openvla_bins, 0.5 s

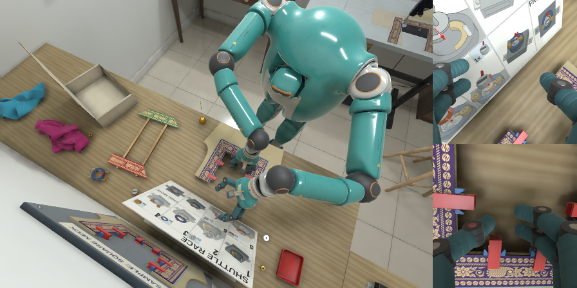R 104 103 853, -15 50 85, -94 -34 3, 20, tips 0 -19 145, 12 18 147, -12 18 147. L 19 195 657, -62 44 65, -21 -89 41, 75, tips 0 47 146, 12 -45 147, -12 -45 147. Base. Camera 858, 0 -41 -91

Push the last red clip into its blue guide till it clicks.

123 127 132 154 170 143 22 128 133 126 128 124 127 128 123 127 128 128 128 128 128 128 152 128 128 128 128 128 128 128 128 128 128 128 128
